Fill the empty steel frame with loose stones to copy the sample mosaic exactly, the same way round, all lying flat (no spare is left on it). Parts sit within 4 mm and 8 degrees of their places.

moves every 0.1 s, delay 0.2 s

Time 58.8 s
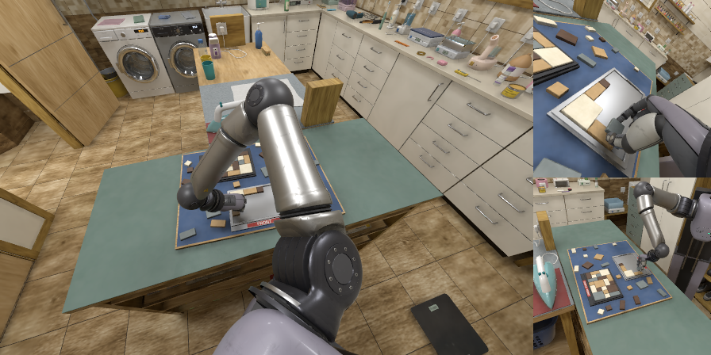C552 R478641333496598520598500519011t513523604i513556605m506538555r492536549e505546330 E443552

Rt500504499i501495499
Ri501496499m500500501
Rt501503499m500500502r500499501
hold
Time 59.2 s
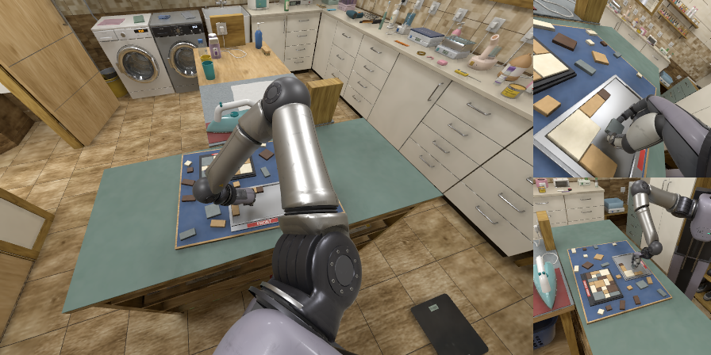C552 R481642335496598520598500521011t513523604i513556605m506537553r492536548e508546331 E443552

R500500499i500496499r500499502
R499505499
R499510499
R499513499
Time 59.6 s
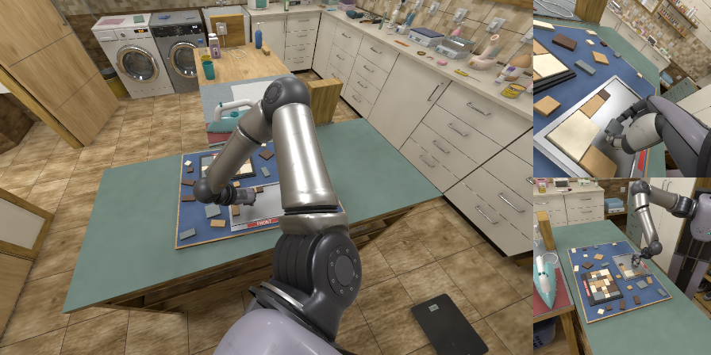C552 R481642335496598521598500521012t513522604i513556605m506537555r492535549e508546331 E443552

R499512499
R500509499
R500507499
hold
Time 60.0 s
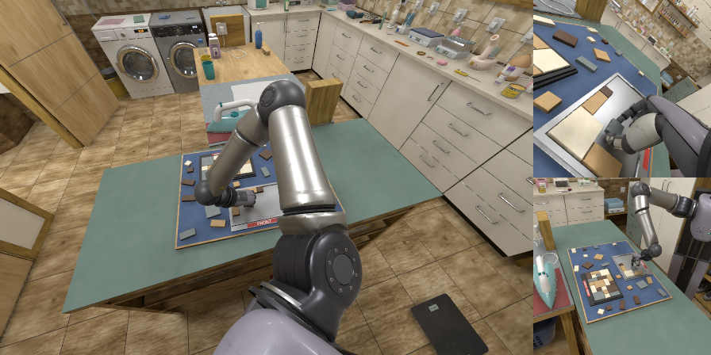C552 R481646335496598521598500521012t513522604i513556605m506537555r492535550e506549331 E443552

hold
hold
Rt499505499m500500501
hold
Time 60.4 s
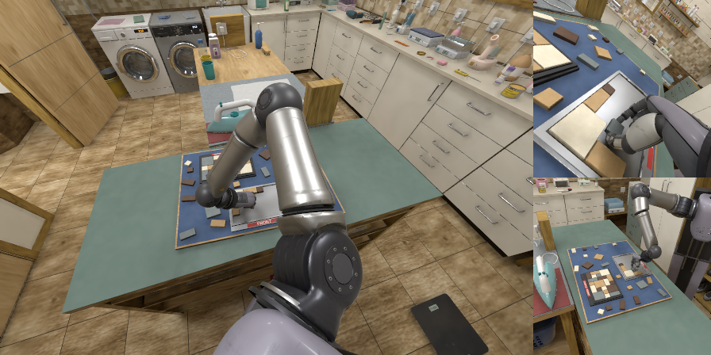C552 R481647336496598521598500521012t513522604i513556605m506537555r492535550e505549332 E443552

hold
Rt500502500i500498500
Rt501500500i500499500m500500499
Rt501498500i500501500
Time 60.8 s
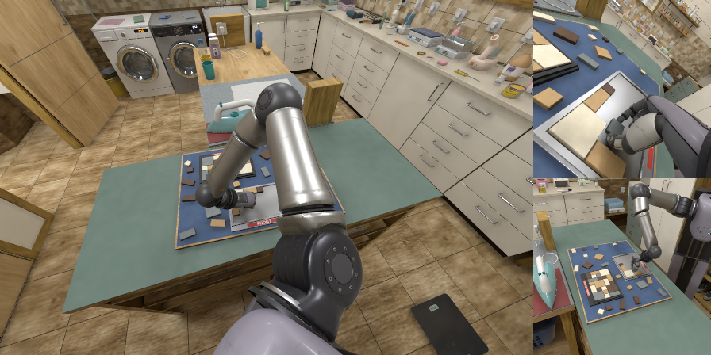C552 R481647335496598521598500521012t512522604i513556605m506537556r492535550e505549332 E443552

Rt501497500i500503500
Rt500497500i500504500
Rt500497500i500503500m500500501
Rm500499504r500499503
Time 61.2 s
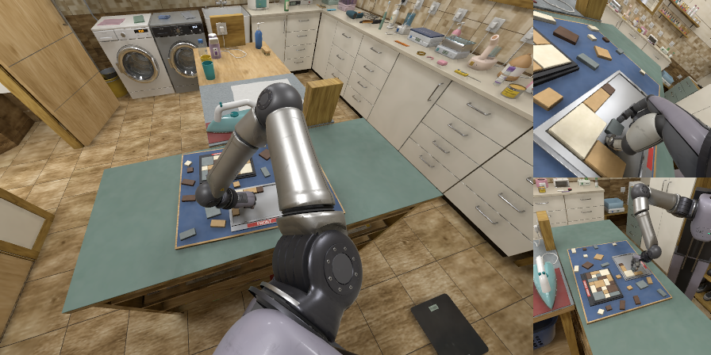C552 R481647335496598521598500521016t513519604i513559605m506537555r492535550e505549332 E443552

Ri500501500m500500505r500499504
R501498498499500503500m500500505r500499504
R503496496498500509500i500501500m499500504r500500503
R503494495497500514500
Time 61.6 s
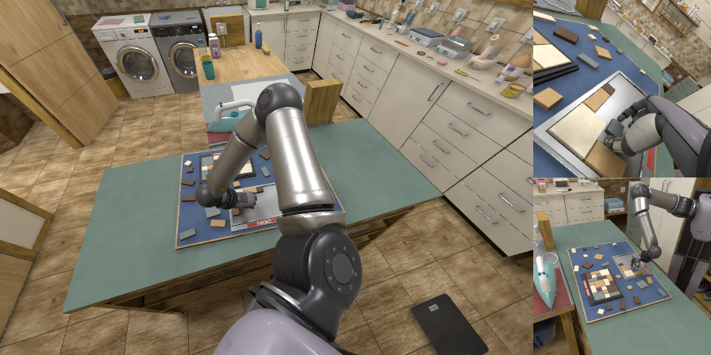C552 R481647335495598520598501521019t513518604i513561605m506537560r492534554e506549332 E443552

R503494496496500518500
R499495497497500516500r500500501
R493497498
R488498498499500505500
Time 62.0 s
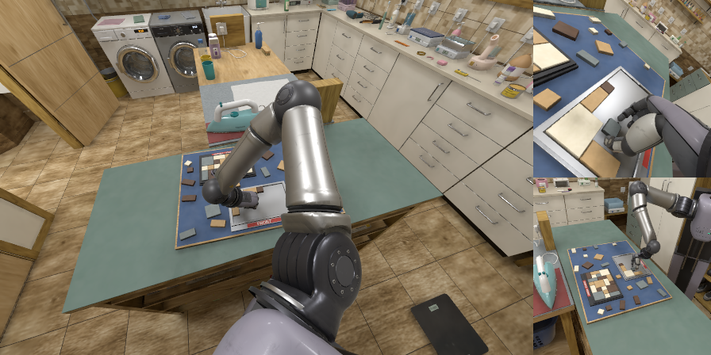C552 R481646334478596517596518520019t513518604i513562605m505536562r492534555e517548332 E443552

R485499499
R485499499
R487500499
R490500498
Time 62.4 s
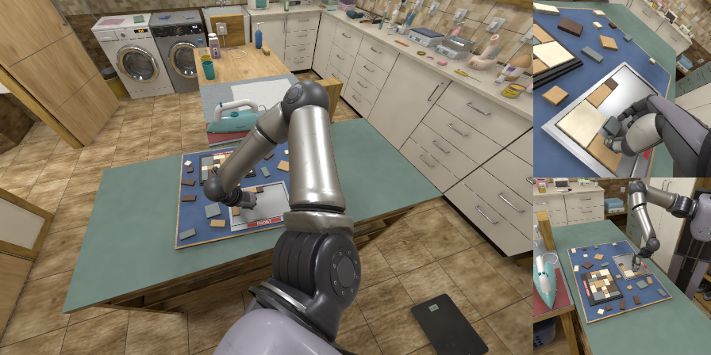C552 R477646334476596516596521520019t513517604i513562605m505536562r492534556e517548332 E443552

hold
R498498499
R502497500
R505491501
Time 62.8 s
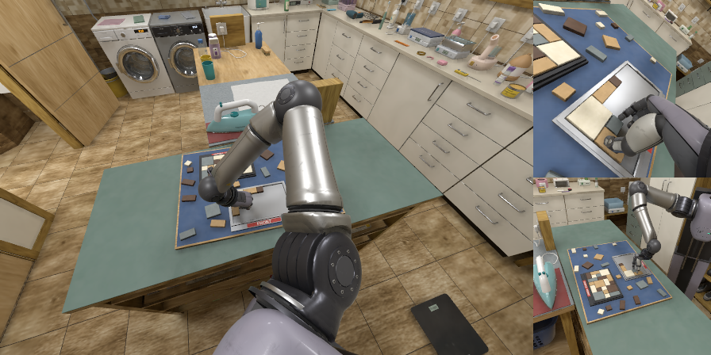C552 R475646334476596516596521520020t513517604i512563605m505536562r492534556e514548332 E443552

R506484501i500497500
R505481500i500499500
R503485499
hold
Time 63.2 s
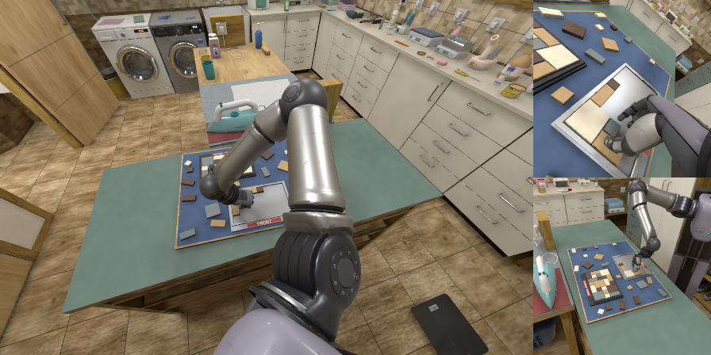C552 R477641335475596516596521520019t513517604i513562605m505536562r492534556e518547332 E443552

hold
hold
hold
R488499505499494499500t500498500i500502500
R475499512499486497500
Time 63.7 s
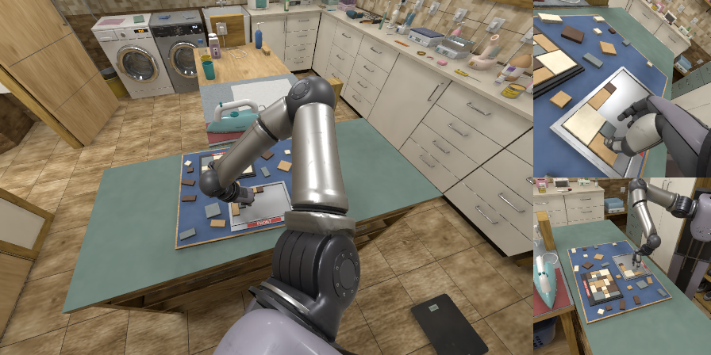C552 R477640335476596516596521520019t513517604i513562605m505536562r492534556e520546331 E443552

R456500522498475494500t500498500
R441500529497466492500
R431500533497460490500
R426500535498457490500
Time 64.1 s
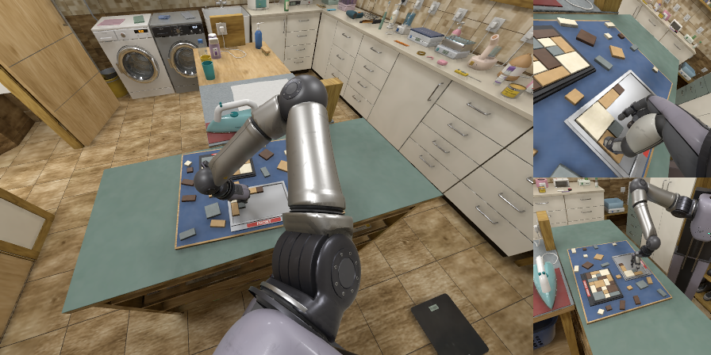C552 R469640339477597511592518535022t513516604i513564605m505537562r492534556e510545331 E443552

R424500535499456489500
R423500535501455490500
R423500535502455490500
R425500534503456490500
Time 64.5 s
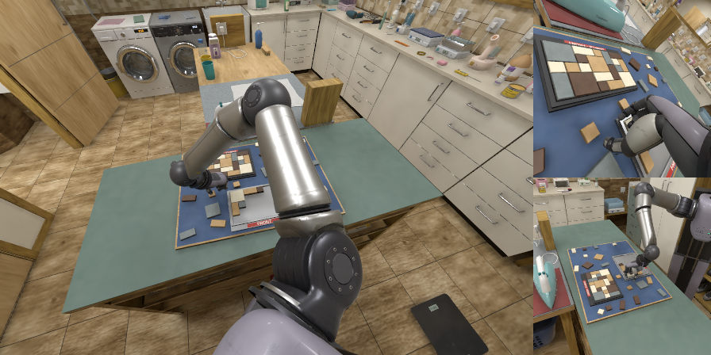C552 R445641351488599499566509575022t512515604i513564605m505537562r492534556e493548328 E443552

R436504529504462492500
R449508523504470494500
R468508514503481496500
R483505508
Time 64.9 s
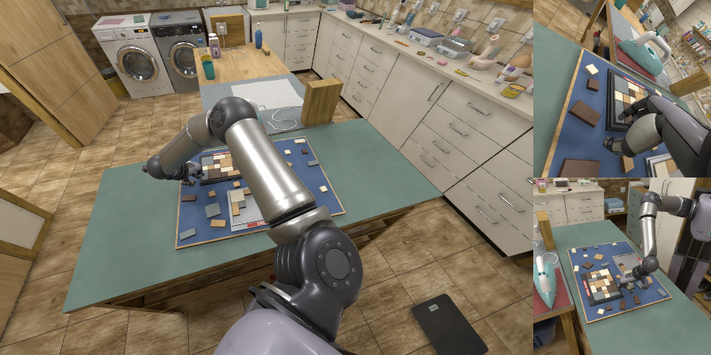C552 R425642361498600498530502596022t513515604i513564605m505537562r492534556e480555324 E443552

hold
R498499500501498501500
hold
hold
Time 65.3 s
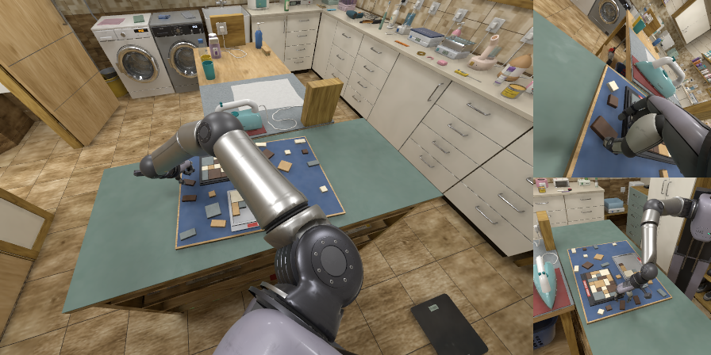C552 R420644363501600500521500598022t513515604i513564605m505537562r492534556e477558322 E443552

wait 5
R501499499
hold
hold
R501506498500501500500
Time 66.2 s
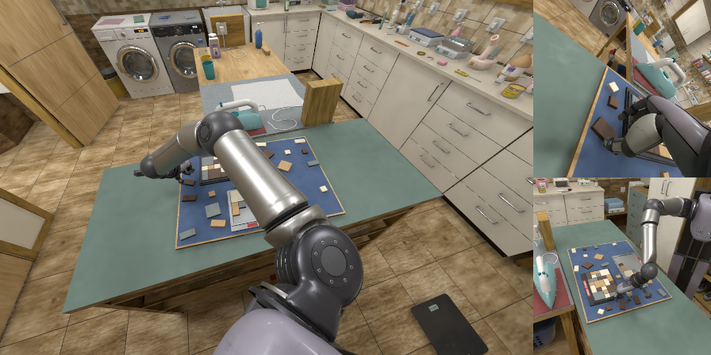C552 R420644363500600500520500598022t513515604i513564605m505537562r492534556e477558323 E443552

R501512497
R500516497500502499500
R500514498
R500510498
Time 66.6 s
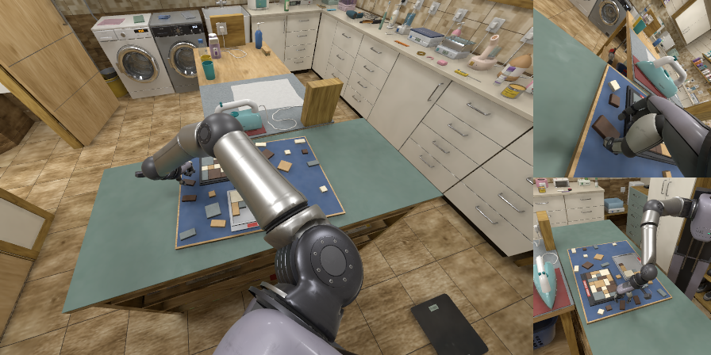C552 R420647363500600500522500598022t513515604i513564605m505537562r492534556e476560322 E443552

R500506498
hold
hold
hold
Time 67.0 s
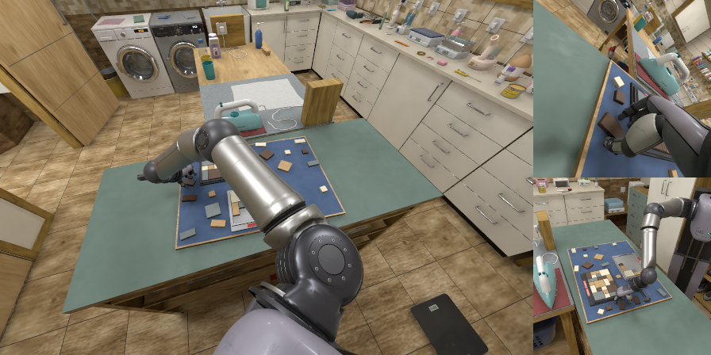C552 R420649363501600500522500597022t513515604i513564605m505537562r492534556e475562322 E443552

hold
Rt500509500i500492500
Rt500502500i500498500
Rt500507499i500493499m500500499r500500499
Rt501510498i501489498m501500497r500500497
Rt501512497i501488497
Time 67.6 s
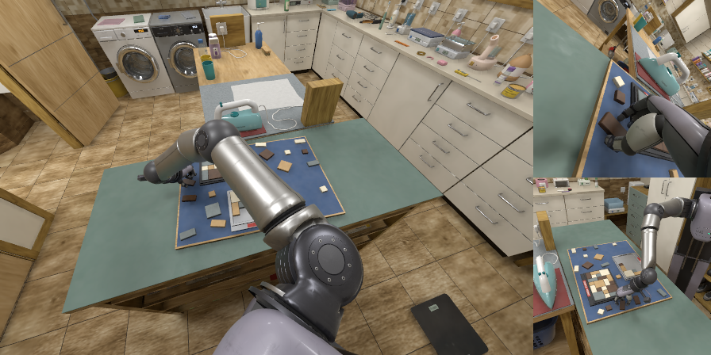C552 R420649363501600500522500597016t513520604i513560605m505536562r492534555e475562322 E443552

Ri501491498m500500497
R500496499i501491498m500500497r500500498
R500492499r500500498
R507486497500503501500t500509498m500500497r500500498
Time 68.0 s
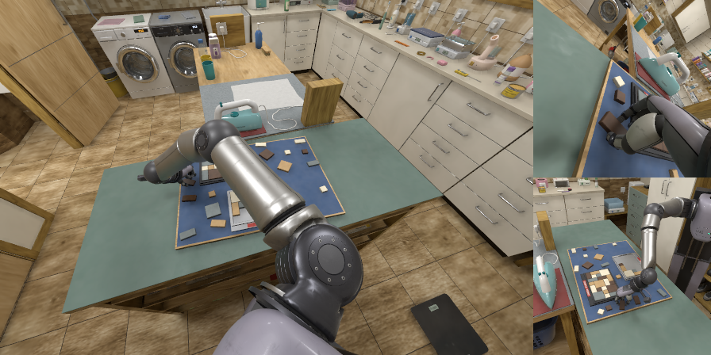C552 R420650363501600500522500597010t513523604i513556605m505536559r492534553e475562322 E443552

R520479492500509501500i501490497r500500498
R539477486500518500500
R559478479500529500500m500500498r500500498
R574484474500536500500
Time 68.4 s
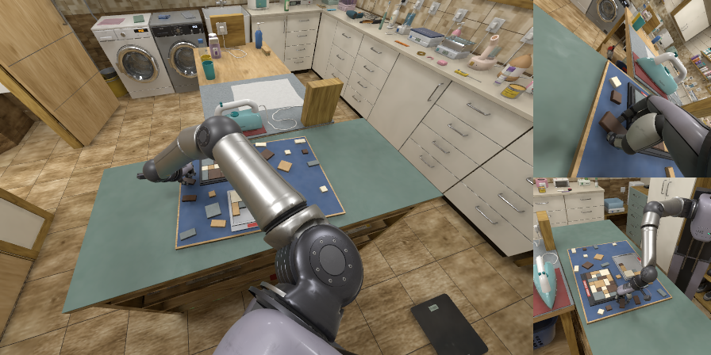C552 R423646362500600500527500596010t512523604i513556605m505537555r492534550e479557323 E443552

R583490471500541500500
R587495470500542499500t501510498i502491498m500501499r500501499
R588498470500543499500
R587499469500543499500
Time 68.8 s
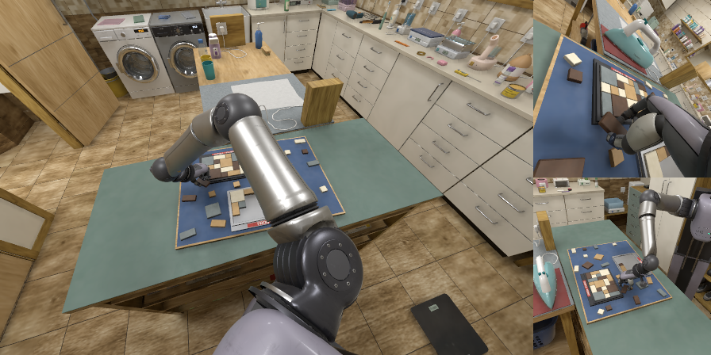C552 R448641354499600500564501577010t512523604i513556605m505537554r492534549e491549327 E443552

R588499469500544499500
R581500471499540499500r500501499
R568502475499534499500
R549504481499525499500
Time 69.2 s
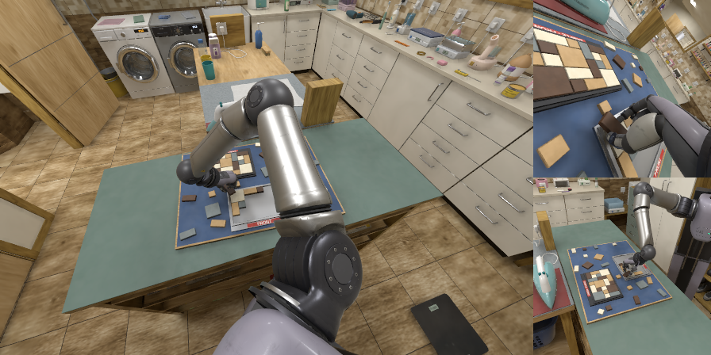C552 R471641346499600501589501546010t512524604i513556605m505537553r492535548e507546331 E443552

R528503488
hold
hold
hold
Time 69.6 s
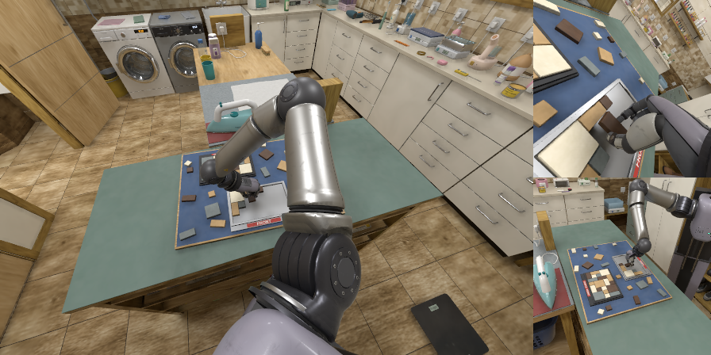C552 R486642340499600500598501521010t512524604i513556605m505537553r492536547e516547332 E443552

hold
R500505498
R499511498
R499514498
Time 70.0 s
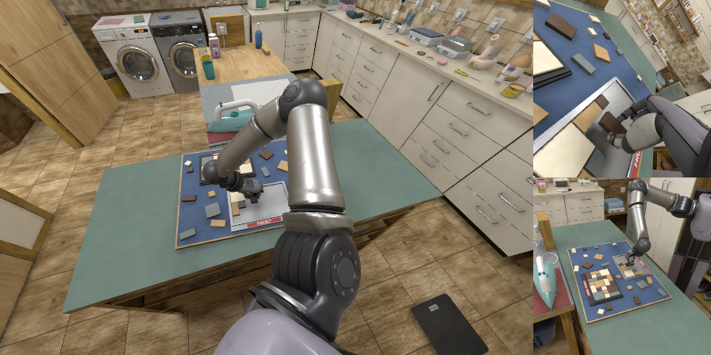C552 R487642340500600500598500521010t512524604i513556605m505537553r492536547e517547332 E443552

R499513498
R500510499
R500507499
hold
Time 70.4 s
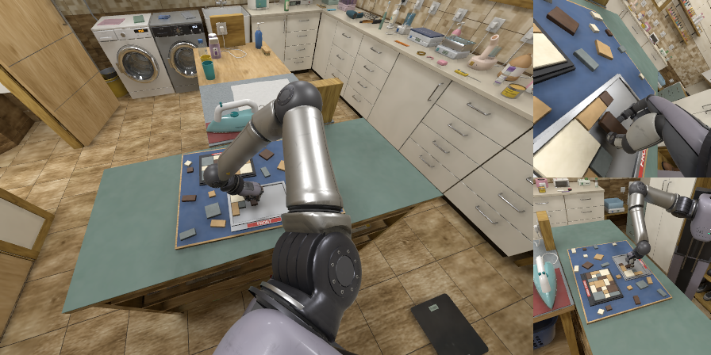C552 R487646340500600500598500521010t512524604i513556605m505537553r492536547e514549332 E443552

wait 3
Rt501505499i500495499
Rt499500500i500499500
Rt500498500i500502500
Rt500497500i500503500
Rt500497500i500503500
hold
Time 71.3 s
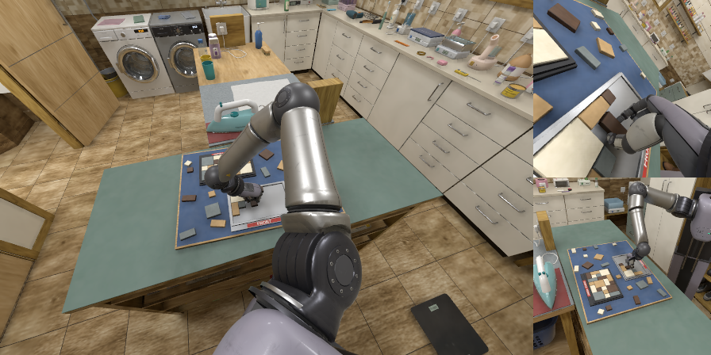C552 R487647340500600500598500521013t512522604i513558605m505537553r492536547e513550333 E443552

Rt500497500m500499504r500499503
Ri500501500m500499506r500498505
R501498498499500503500m500499506r500498506
R503496497498500508500m500500505r500499505
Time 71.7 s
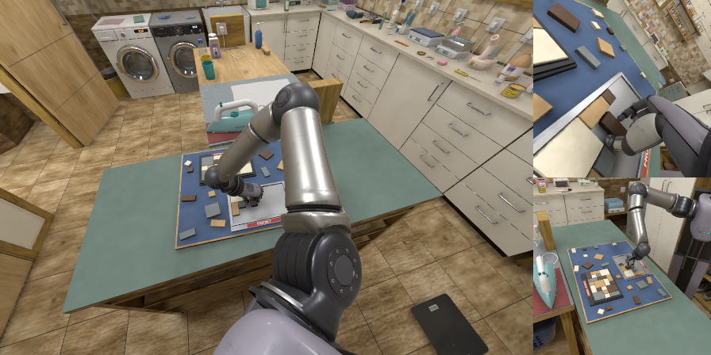C552 R487647340500600500598500521017t512518604i513561605m505536557r492534551e514550333 E443552

R504494496497500513500m500500504e541503499
R504494497497500517500r500500502e552508498
R499495497497500516500t500499500
R493497498
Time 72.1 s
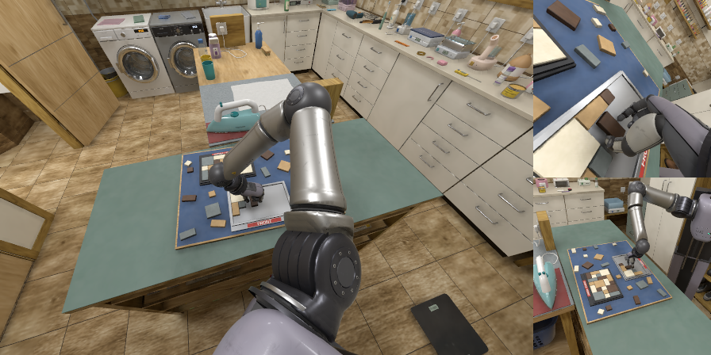C552 R487646339487599497597514521018t512518604i513561605m505536562r492534555e523550332 E443552

R488499498
R485500499
R485500499
R487500499
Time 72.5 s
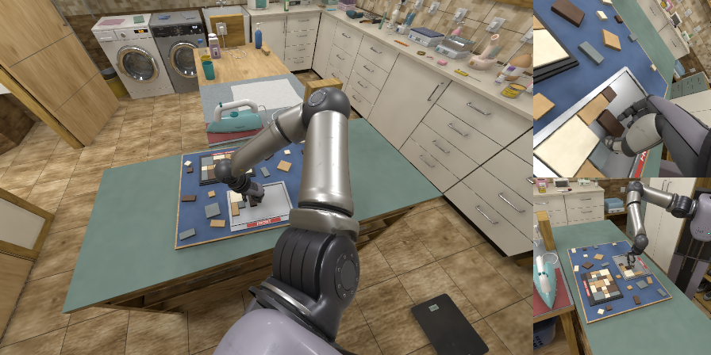C552 R484646339480598496596520520019t512517604i513561605m505536562r492534555e528551332 E443552

R490499499
R493499499
R498498499
R503497500
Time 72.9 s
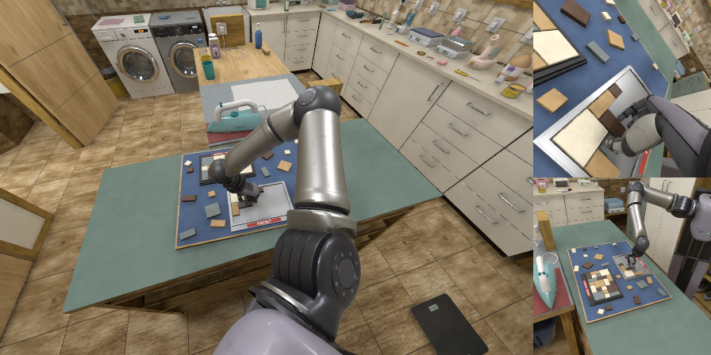C552 R481646339480598496596520520020t512517604i513563605m505536562r492534555e523551332 E443552

R505492500i500498500
R506484500
R504481500
R502485499
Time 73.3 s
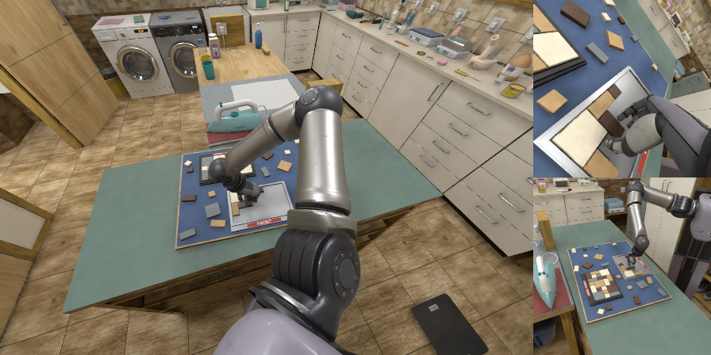C552 R482644339480598496596520520019t512517604i513561605m505536562r492534555e526550332 E443552

hold
hold
hold
hold
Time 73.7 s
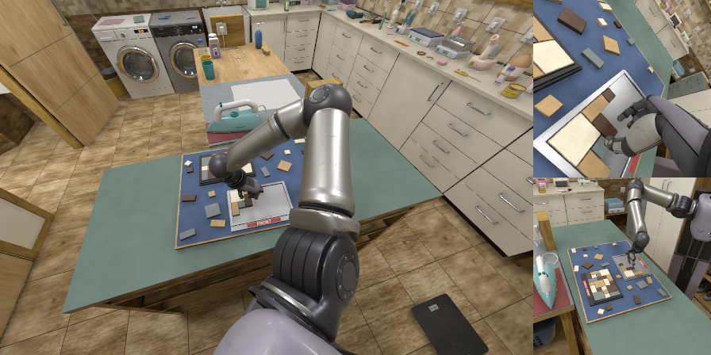C552 R483640339480598496596520520019t512517604i513561605m505536562r492534555e529549331 E443552

hold
R505499507501501500500t501496500i500505500
R512499517503501499500t501487500i500513500
R521499531505502499500t501485500i500515500
R530500543507502498500t500489500
R538500555509502498500
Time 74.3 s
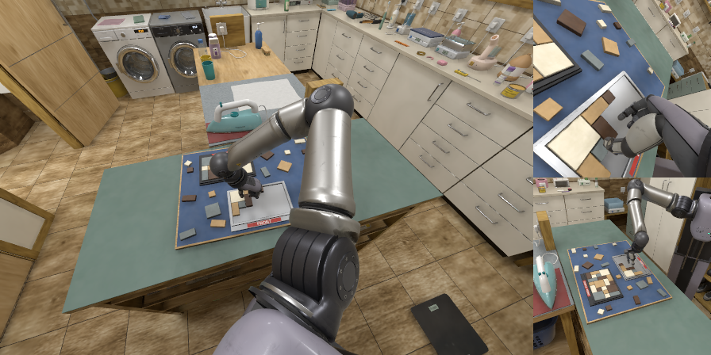C552 R486640343480598498596520520034t513508604i513572606m505536562r492534555e532550331 E443552

R545500564510502497500
R549500569511503497500t500499500e514497494
R551501572512503496500e498485496
R551500574512503496500e492486498
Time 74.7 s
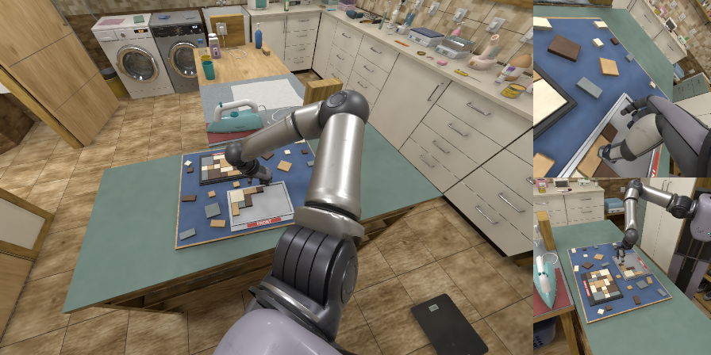C552 R496640359482598506597516519041t513502604i513577605m505536562r492534555e539552329 E443552

R551499575513502496500e494497501
R551498575513502496500
R552498575513502496500
R552499574513502496500
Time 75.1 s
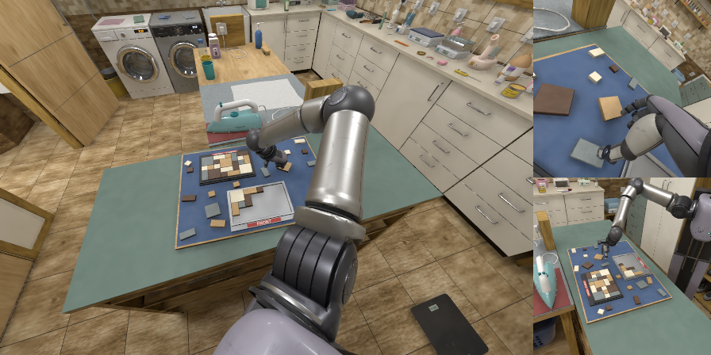C552 R514641385487597520598510518042t513502604i513577605m505536562r492534555e538550329 E443552

R551500573513502496500
R548500568512501496500
R544500562511501497500
R536504550509501498500
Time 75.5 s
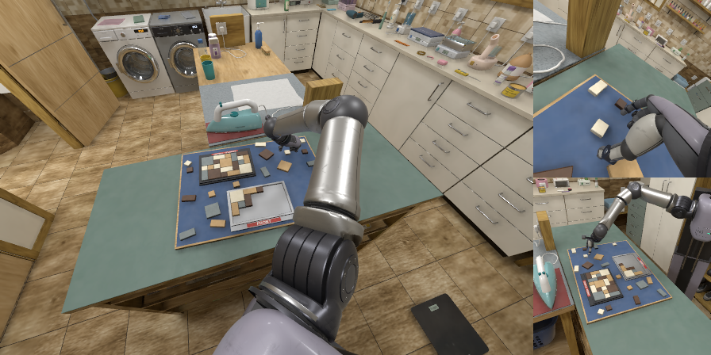C552 R530641408491594532599504517042t513502604i513577605m505536562r492534555e536558331 E443552

R527508538507500498500
R515508523505500499500
hold
hold
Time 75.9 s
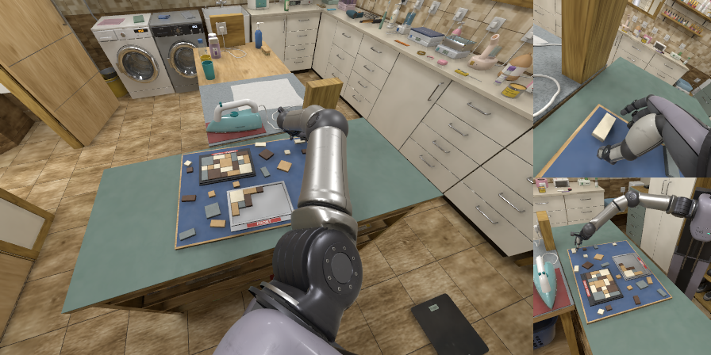C552 R540643422493592539599500516042t513502604i513577605m505536562r492534555e529567334 E443552

hold
R500499499
hold
R500500499
